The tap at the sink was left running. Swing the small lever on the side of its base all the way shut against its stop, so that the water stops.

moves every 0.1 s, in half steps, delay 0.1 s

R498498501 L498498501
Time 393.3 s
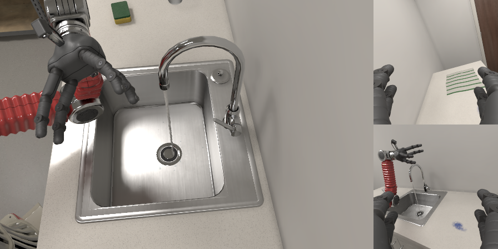C558 R382630240584507553552512416126t518426647i518574647m482574647r482426647e299690171 L459604318530507405412541476126t518574647i518426647m482426647r482574647e423679380

L500500503501498502500t500496500i500504500m500504500r500496500
L501504504501494504500t500495500i500505500m500505500r500495500
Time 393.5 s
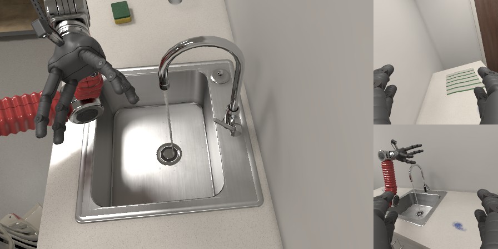C558 R382630240584507553552512416126t518426647i518574647m482574647r482426647e299690171 L459604318530507405412541476126t518574647i518426647m482426647r482574647e423679380

L506510508502484509500t500495500i500505500m500505500r500495500
L513518512503476513500t500496500i500504500m500504500r500496500
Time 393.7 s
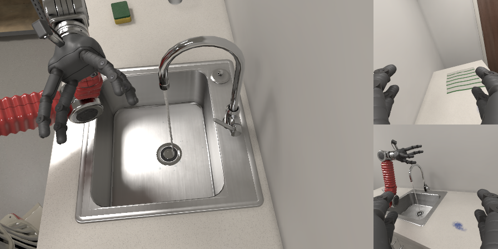C558 R381630240584507553552512416126t518426647i518574647m482574647r482426647e299690171 L460605319532508406412539473123t518570647i518431647m482431647r482569647e423680380

L515524514504470517500t500497500i500505500m500505500r500495500
L516528515504466520500t500497500i500504500m500504500r500496500
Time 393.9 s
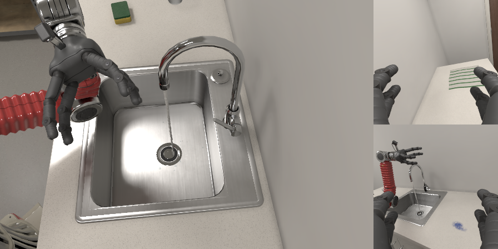C558 R381630240584507553552512416126t518426647i518574647m482574647r482426647e299690171 L462608320541512410413535465118t518567647i518433647m482433647r482567647e422680382

L516530515504466520500t500497500i500504500m500504500r500496500
L516530513504466517500t500497500i500504500m500504500r500496500
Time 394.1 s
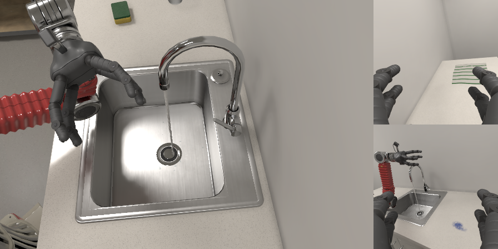C558 R381630240584507553552512416126t518426647i518574647m482574647r482426647e299690171 L464611322551516416416529454113t518565647i518436647m482436647r482564647e420681384

L518532511504466517500t500497500i500504500m500504500r500496500
L518532511503464519500t500497500i500504500m500504500r500496500
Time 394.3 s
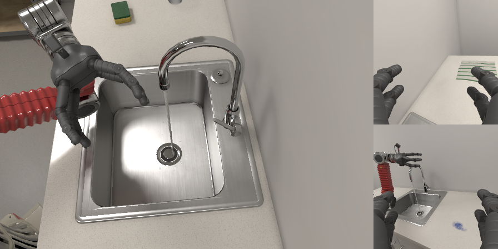C558 R381630240584507553552512416126t518426647i518574647m482574647r482426647e299690171 L466615323560521423420524445108t518563647i518439647m482439647r482561647e419682385

L517532514501464517500t500497500i500504500m500504500r500496500
L517534514501464517500t500497500i500504500m500504500r500496500
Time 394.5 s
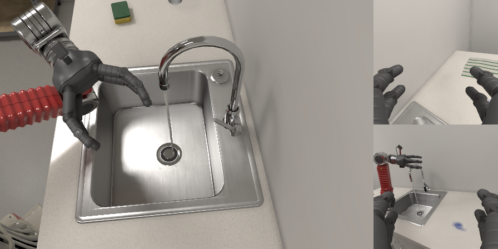C558 R381630240584507553552512416126t518426647i518574647m482574647r482426647e299690171 L468619325568526432427520435104t518561647i518441647m482441647r482559647e418682387

L518536511501464517500t500497500i500504500m500504500r500496500
L518538511501464517500t500497500i500504500m500504500r500496500
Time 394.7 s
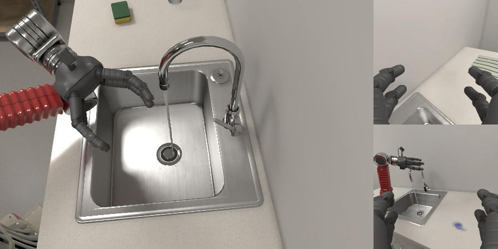C558 R381630240584507553552512416126t518426647i518574647m482574647r482426647e299690171 L470623326575531441435515426099t518559647i518443647m482443647r482557647e417681388

L519538513502466514500t500497500i500504500m500504500r500496500
L520540514500464516500t500496500i500504500m500504500r500496500
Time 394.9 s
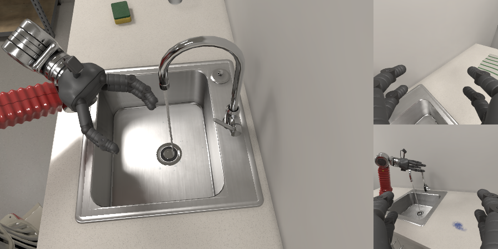C558 R381630240584507553552512416126t518426647i518574647m482574647r482426647e299690171 L473628328580536452445512418095t518557647i518446647m482446647r482554647e416681390

L520542514500464516500t500496500i500504500m500504500r500496500e500492506
L520544514500464516500t500496500i500505500m500505500r500495500
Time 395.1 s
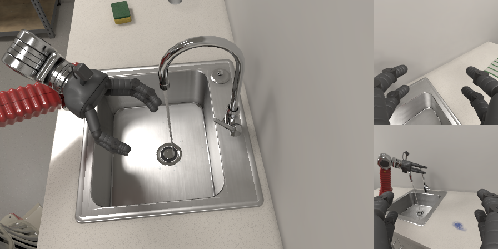C558 R381630241584507553552512416126t518426647i518574647m482574647r482426647e299690171 L475632330583540462455509411090t518554647i518448647m482448647r482552647e415680391

L521544516499464514500t500497500i500505500m500505500r500495500
L520546517499464514500t500497500i500505500m500505500r500495500e491474523
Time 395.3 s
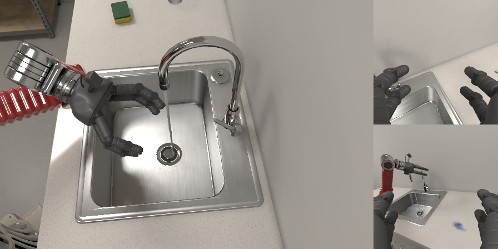C558 R381630240584507553552512416126t518426647i518574647m482574647r482426647e299690171 L478638331585545474467507406085t518552647i518451647m482451647r482549647e415679391

L521550519499464514500t500496500i500505500m500505500r500495500e489466530
L523552520498462513500t500496500i500505500m500505500r500495500e489456533
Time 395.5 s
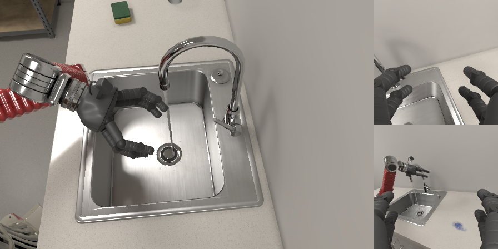C558 R382630240584507553552512416126t518426647i518574647m482574647r482426647e299690171 L480643334586549485480505402080t518550647i518454647m482454647r482546647e415677393

L524554522496464511500t500496500i500505500m500505500r500495500e493460522
L525554523496464511500t500496500i500505500m500505500r500495500e496462517
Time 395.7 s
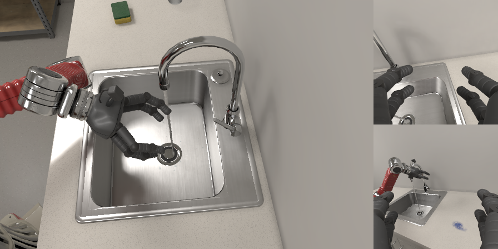C558 R381630240584507553552512416126t518426647i518574647m482574647r482426647e299690171 L482649336585553496494503400075t518548647i518457647m482457647r482543647e413672397

L526558528496462511500t500496500i500505500m500505500r500495500e496456520
L528562529498462510500t500496500i500505500m500505500r500495500e499454514
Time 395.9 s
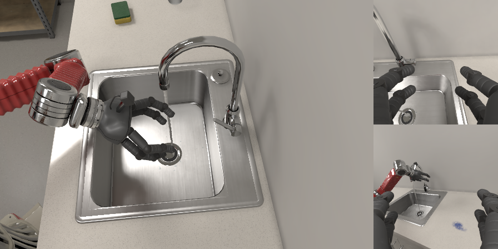C558 R381630240584507553552512416126t518426647i518574647m482574647r482426647e299690171 L485655339582556507507502400069t518545647i518460647m482460647r482540647e413668399

L529566531497462508500t500495500i500505500m500505500r500495500e504462505
L530570535495462510500t500495500i500505500m500505500r500495500e504446505
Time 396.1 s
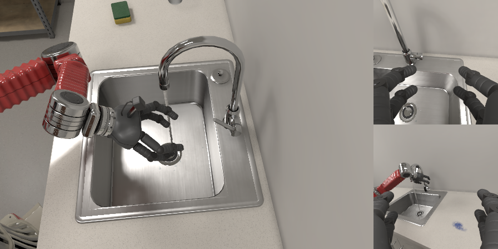C558 R381630240584507553552512416126t518426647i518574647m482574647r482426647e299690171 L488663342579559518521502402064t518543647i518462647m482462647r482538647e413663400

L530570538495464507500t500495500i500505500m500505500r500495500e501414510
L527564538497466505500t500495500i500505500m500505500r500495500e501388504
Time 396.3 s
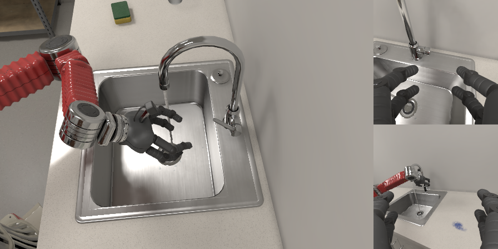C558 R382630240584507553552512416126t518426647i518574647m482574647r482426647e299690171 L492671347573562527534501406058t518539647i518465647m482465647r482535647e413658401

L520554530497474503500t500495500i500505500m500505500r500495500e505400490
L515534521497482503500t500495500i500505500m500505500r500495500e507436486
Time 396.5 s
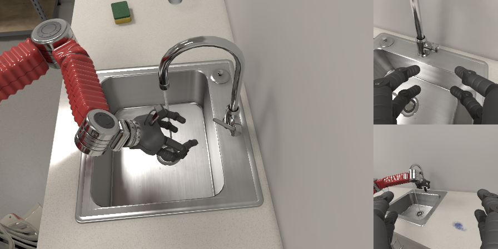C558 R381630241584507553552512416126t518426647i518574647m482574647r482426647e299690171 L494678351569563536545501411052t518536647i518468647m482468647r482532647e413646402

L508516512497490503500t500495500i500505500m500505500r500495500
L502506506t500495500i500505500m500505500r500495500
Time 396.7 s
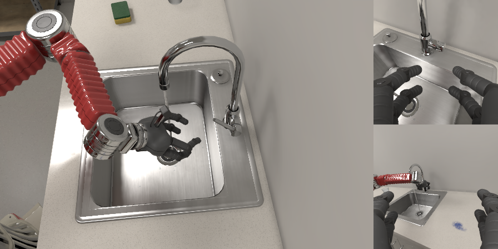C558 R382630240584507553552512416126t518426647i518574647m482574647r482426647e299690171 L496681353566564539550501414046t518533647i518471647m482471647r482529647e414639400

Lt500494500i500505500m500505500r500495500
Lt500494500i500505500m500505500r500495500
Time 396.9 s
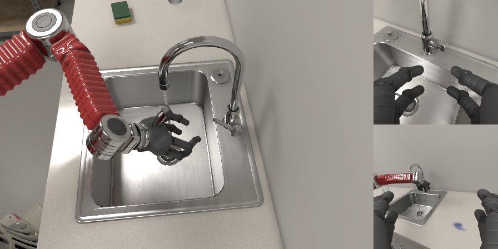C558 R381630240584507553552512416126t518426647i518574647m482574647r482426647e299690171 L496682353566564539551500414038t518529647i518475647m482475647r482525647e414638400

Lt500494500i500505500m500505500r500495500
Lt500494500i500505500m500505500r500495500
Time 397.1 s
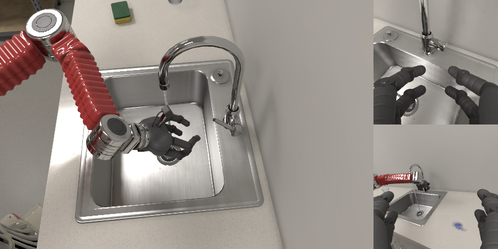C558 R382630240584507553552512416126t518426647i518574647m482574647r482426647e299690171 L496682353566564539551500414033t518526647i518477647m482477647r482523647e414638400

Lt500494500i500505500m500505500r500495500
L497494500t500494500i500505500m500505500r500495500
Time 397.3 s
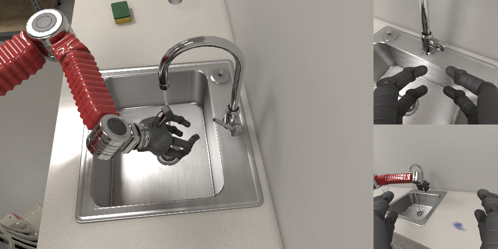C558 R381630240584507553552512416126t518426647i518574647m482574647r482426647e299690171 L496682353566564539551500414026t518522647i518480647m482480647r482520647e414638400

Lt500494500i500506500m500506500r500494500
L498494501t500494500i500506500m500506500r500494500
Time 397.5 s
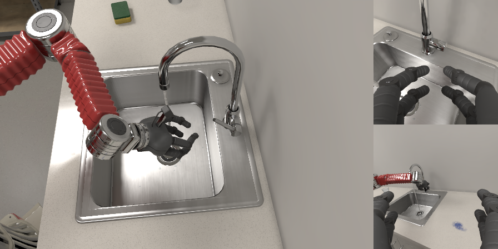C558 R382630240584507553552512416126t518426647i518574647m482574647r482426647e299690171 L496681353566564539551500414019t518518647i518483647m482483647r482517647e414638400

Lt500494500i500506500m500506500r500494500
Lt500494500i500506500m500506500r500494500
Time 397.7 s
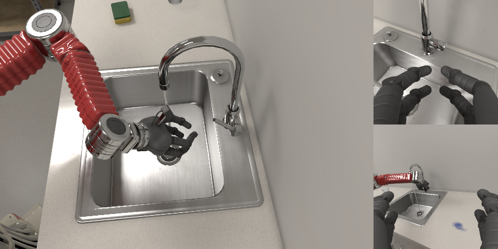C558 R381630240584507553552512416126t518426647i518574647m482574647r482426647e299690171 L496681353566564539551500414011t518514647i518486647m482486647r482514647e414638400

Lt500494500i500506500m500506500r500494500
L498498501t500494500i500506500m500506500r500494500
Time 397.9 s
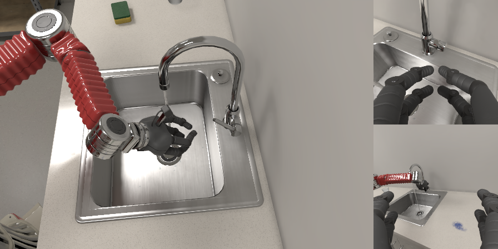C558 R381630240584507553552512416126t518426647i518574647m482574647r482426647e299690171 L496681353566564539551500414004t518510647i518490647m482490647r482510647e414638400

L505504506t500496499i500504499m500504499r500496499
L513510512502500499500t500489495i500516492m500516492r500484492
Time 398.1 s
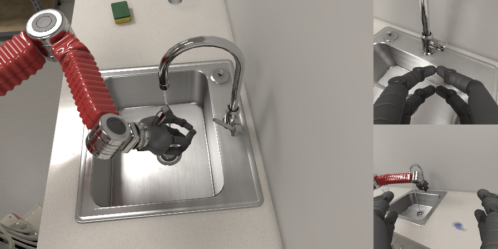C558 R381630240584507553552512416126t518426647i518574647m482574647r482426647e299690171 L496681353566564539551500414000t518507647i518493647m482493647r482507647e414638400

L523518520t500477487i500533479m500533479r500467479
L531522524500500497500t500477487i500533479m500533479r500467479
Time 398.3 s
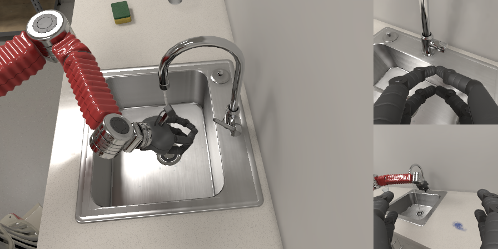C558 R381630240584507553552512416126t518426647i518574647m482574647r482426647e299690171 L498683355566564539551501414000t518505646i518494646m482495646r482505646e414639400

L536524524t500485491i500523487m500523487r500477487
L535520523502500499500t500493495i500513493m500512493r500488493
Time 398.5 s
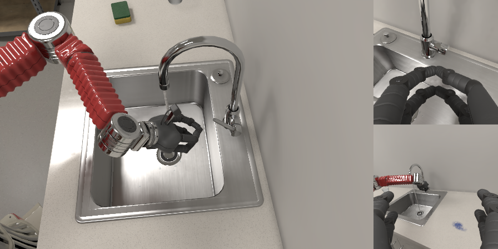C558 R381630240584507553552512416126t518426647i518574647m482574647r482426647e299690171 L501686357567563539551500414000t518505646i518495646m482495646r482505646e414640400

L537516519t500500499i500503499m500502499r500498499
L536510514500500497500i500502499
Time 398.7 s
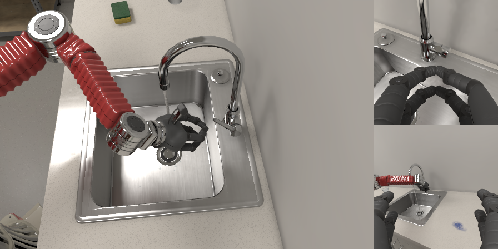C558 R381630240584507553552512416126t518426647i518574647m482574647r482426647e299690171 L505688360567563540551501414000t518506646i518495646m482495646r482505646e415639399

L533504511
L529500509500502497500m500503498r500497498
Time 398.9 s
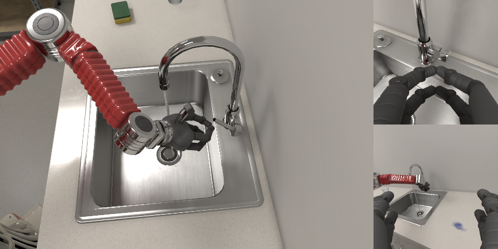C558 R381630240584507553552512416126t518426647i518574647m482574647r482426647e299690171 L509689361567562540551500414000t518507646i518494646m482494646r482506646e416636398

L525490505t500498499
L524480503
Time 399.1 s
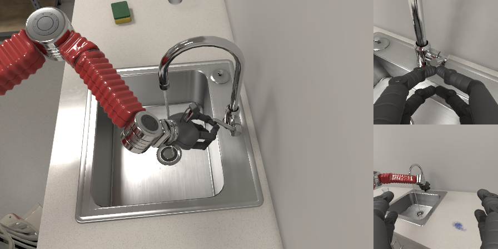C558 R381630240584507553552512416126t518426647i518574647m482574647r482426647e299690171 L513689362568562540551500414000t518507646i518494646m482494646r482506646e417633395

L527474501t500496498i500506497m500506497r500494497
L531474502t500484491i500525485m500525486r500475486
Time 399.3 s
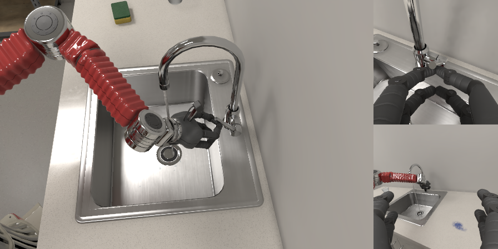C558 R381630240584507553552512416126t518426647i518574647m482574647r482426647e299690171 L515688362568562540551500414000t518506646i518493646m482494646r482506646e418632395

L533476501502500499500t500472482i500540469m500539470r500461470
L533478501t501469477i500545461m500543463r500457463
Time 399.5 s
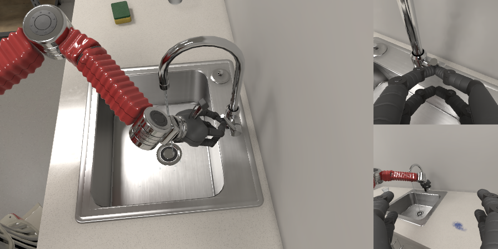C558 R381630240584507553552512416126t518426647i518574647m482574647r482426647e299690171 L518686362568562540551500414000t518505645i518493646m482495645r482505645e419629393

L535480501t501470478i500545462m500543464r500457464
L537482503t501472479i500545463m500542465r500458465
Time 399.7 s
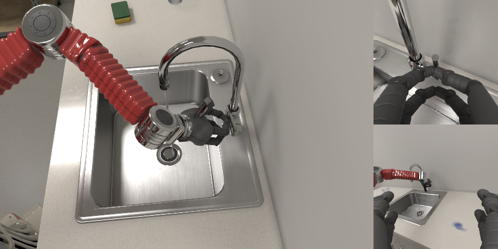C558 R381630240584507553552512416126t518426647i518574647m482574647r482426647e299690171 L521685362567562540551501414000t518502644i518493646m482496645r482504645e420627390

L529486504t501475483i500542468m500539470r500461470
L522490505i500542467m500540469r500460469
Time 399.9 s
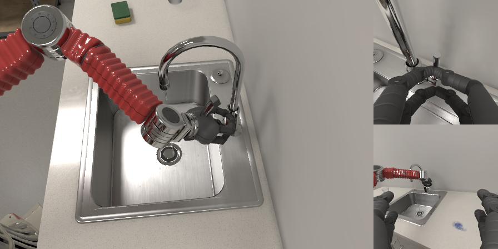C558 R381630240584507553552512416126t518426647i518574647m482574647r482426647e299690171 L524684363567562540551501414000t518502643i518493646m482496645r482504645e421625387

L515492505t501478487i500539473m500536475r500464475
L515492508t501481490i500534478m500531480r500469480
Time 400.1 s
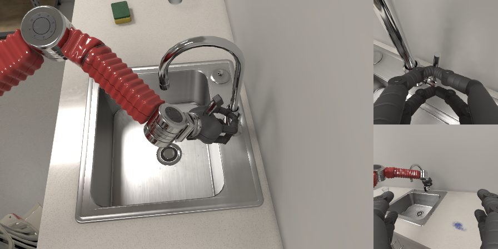C558 R381629240584507553552512416126t518426647i518574647m482574647r482426647e299690171 L525683363567562540551501414000t517502643i518493646m482495645r482505645e422624386

L515494508t501483491i500533480m500530482r500470482
Lt502482491i500534479m500531481r500469481
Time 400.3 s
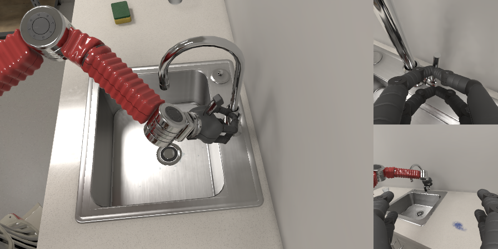C558 R381629240584507553552512416126t518426647i518574647m482574647r482426647e299690171 L525683363567562540551501414000t516501643i518492647m482495645r482505645e422624386

Lt502482490i500535478m500531480r500469480
Lt502486493i500530483m500526485r500474485
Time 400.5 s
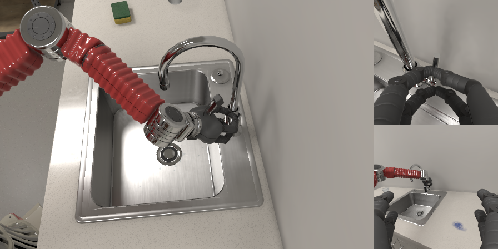C558 R381629240584507553552512416126t518426647i518574647m482574647r482426647e299690171 L525683363568562540551500414000t516501644i518492647m482495646r482505646e422624386

Lt502490494i500526486m500522488r500478488
L508496506t501500501i500515494m500511496r500489496
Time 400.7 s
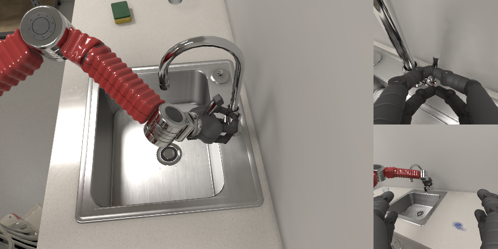C558 R381629240584507553552512416126t518426647i518574647m482574647r482426647e299690171 L526683363568562540551500414000t516501644i518492647m482495646r482505646e422624386

L497494503500500497500t501533509i500479505m500475507r500525507
L474490491502500496500t501557506i500443502m500440503r500560503
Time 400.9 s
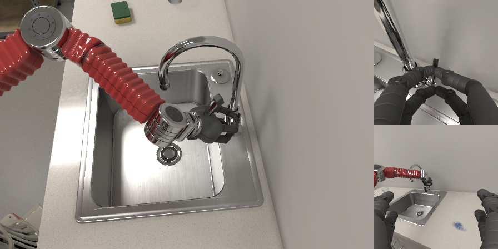C558 R381630240584507553552512416126t518426647i518574647m482574647r482426647e299690171 L526683363568561540551500414000t517504646i518492647m482494647r482506647e422624386

L449486478503500495500t501559500i500434499m500434499r500566499
L436480468503500495500t501539494i500454494
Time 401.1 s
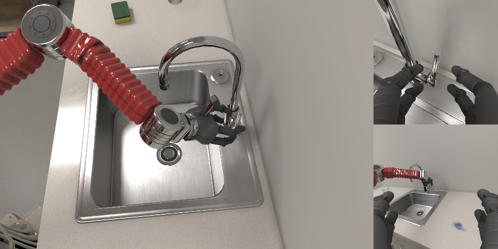C558 R382630240584507553552512416126t518426647i518574647m482574647r482426647e299690171 L522682361569560541551500414072t517545653i518458653m482458653r482543653e421625387

L435478464503500495500t501521494e487504519
L437476460503500495500e492500509
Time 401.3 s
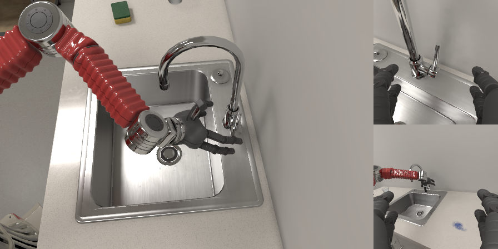C558 R381630240584507553552512416126t518426647i518574647m482574647r482426647e299690171 L516680357571558541551500414123t518569648i518429648m482430648r482570648e419625390

L438476455503500495500t500504499e496490501
L444472456t500499500e499482493
